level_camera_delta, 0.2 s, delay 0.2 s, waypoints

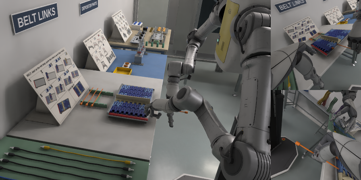R 248 686 1041, 1 100 -1, -19 0 -98, 0, tips 17 43 135, 17 59 136, 7 47 71, -11 46 64. L 149 604 841, 4 97 25, 85 10 -52, 104, tips 9 10 133, 26 -110 135, 7 -113 135, -11 -44 71. Base. Camera 729, 3 48 87, 100 -6 0

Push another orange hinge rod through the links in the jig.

R494500501500500500500t500506498i501493498m500500500r500499500 L500500500t500500500i500498500m500500500r500500500 B499501501
